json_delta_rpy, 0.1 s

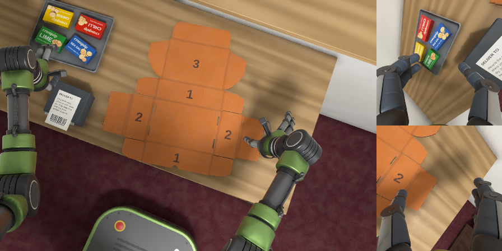R 668 -231 905, 48 15 -87, 72 -62 29, 126, tips 0 -75 146, 12 74 147, -12 74 147. L 586 448 941, 52 10 -85, -78 -34 -53, 76, tips 0 47 146, 12 -46 147, -12 -46 147. Base. Camera 378 -84 2309, 14 6 -99, 40 -92 0

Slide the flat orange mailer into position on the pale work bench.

{"right": {"position": {"x": -2.4, "y": 20.2, "z": 5.2}, "rotation": {"roll": 4.7, "pitch": 0.2, "yaw": -5.2}}, "left": {"position": {"x": 6.9, "y": -23.7, "z": -6.1}, "rotation": {"roll": -3.8, "pitch": -2.7, "yaw": 4.7}, "grip": 0.53, "thumb": {"thumb_x": 0.0, "thumb_y": 10.3, "thumb_z": 1.0}, "index": {"index_x": 0.0, "index_y": -8.3, "index_z": 0.0}, "middle": {"middle_x": 0.0, "middle_y": -8.3, "middle_z": 0.0}}}
